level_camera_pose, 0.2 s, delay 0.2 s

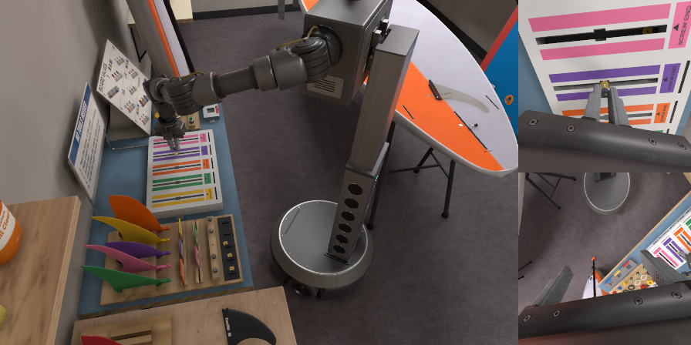R 100 597 1375, 0 100 0, -47 0 -88, 110. L -354 1040 1120, 1 100 0, 99 -1 -14, 13. Base. Camera 1105, -1 73 68, 100 1 0
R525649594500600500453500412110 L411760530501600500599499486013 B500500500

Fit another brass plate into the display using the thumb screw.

L412762530501600500599499486000
